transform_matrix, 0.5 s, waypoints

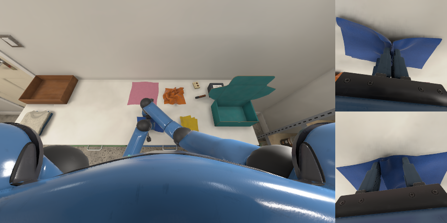R 460 136 14, 0 0 -100, -1 -100 0, 48. L 383 134 41, 35 0 -94, 1 100 0, 9. Base. Head 0 63. Camera 93 0 846, 46 0 -89, 0 -100 0
right matrix: 1.000 -0.010 0.000 0.460 -0.010 -1.000 0.000 0.136 0.000 0.000 -1.000 0.014; gripper: 0.048
left matrix: -0.938 0.007 0.345 0.383 0.007 1.000 -0.001 0.134 -0.345 0.001 -0.938 0.041; gripper: 0.009
base: 0.000 0.000 0.000
head: 0.000 1.098

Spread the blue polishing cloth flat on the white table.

right matrix: 1.000 -0.010 0.000 0.460 -0.010 -1.000 0.001 0.136 0.000 -0.001 -1.000 0.014; gripper: 0.041
left matrix: -0.938 0.007 0.346 0.383 0.007 1.000 -0.001 0.134 -0.346 0.001 -0.938 0.041; gripper: 0.005
